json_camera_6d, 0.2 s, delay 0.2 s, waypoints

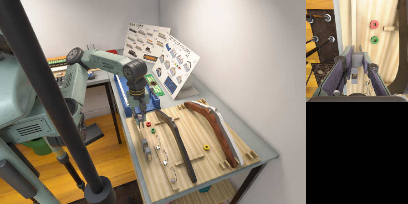R -58 75 778, 3 78 63, 94 -23 24, 21. Base. Camera 681, -3 -77 -63
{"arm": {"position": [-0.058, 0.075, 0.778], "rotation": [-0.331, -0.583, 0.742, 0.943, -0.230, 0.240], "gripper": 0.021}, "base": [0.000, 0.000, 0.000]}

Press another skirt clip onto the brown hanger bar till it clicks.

{"arm": {"position": [-0.066, 0.003, 0.842], "rotation": [-0.324, -0.591, 0.738, 0.946, -0.224, 0.236], "gripper": 0.000}, "base": [0.000, 0.000, 0.000]}
